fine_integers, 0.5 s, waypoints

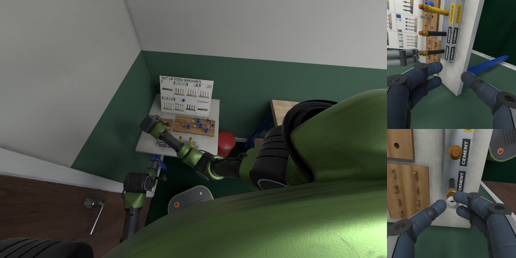R 560 26 169, 3 3 -100, -94 34 -2, 11, tips 0 -16 146, 12 11 146, -12 14 147. L 350 93 193, 67 -33 -66, -60 29 -75, 26, tips 0 22 145, 12 -21 147, -12 -21 147. Base. Head -22 60. Camera 95 -24 924, 46 -19 -87, -38 -92 0
55969,2569,16932,-17865,25396,93,1087,0,-1562,14616,1152,1115,14649,-1152,1355,14681,34997,9349,19327,-13431,21415,-9640,2574,0,2205,14525,1151,-2079,14657,-1152,-2079,14657,0,0,0,-3920,10441

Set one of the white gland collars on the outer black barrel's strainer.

55956,2568,14844,-17707,25201,186,0,0,-1235,14467,1151,997,14617,-1151,1036,14588,34987,9317,19341,-13421,21413,-9628,2595,0,2232,14532,1152,-2083,14698,-1151,-2083,14698,-2,-15,-2,-3893,10421
